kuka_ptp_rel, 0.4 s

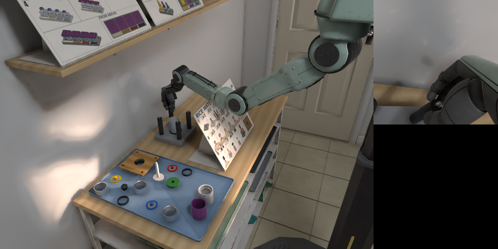R joints 7 44 58 -10 -66 16, 846 -112 134, 0 0 -100, 93 -38 0, 19, tips 19 34 149, 31 71 150, 8 74 150, -13 52 68. Torso joints 680. Base. Camera -70 902 877, 53 -66 -53, -80 -59 -6

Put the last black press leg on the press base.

PTP_REL {A1 -0.01, A2 -0.07, A3 0.10, A4 -0.01, A5 -0.01, A6 0.01}
GRIP(30.8)
SET_thumb({thumb_x -0.2, thumb_y -6.8, thumb_z -0.3})
SET_index({index_x 0.2, index_y 8.8, index_z 0.1})
SET_middle({middle_x 0.0, middle_y 7.8, middle_z -0.5})
SET_ring({ring_x 0.0, ring_y -1.1, ring_z 3.0})
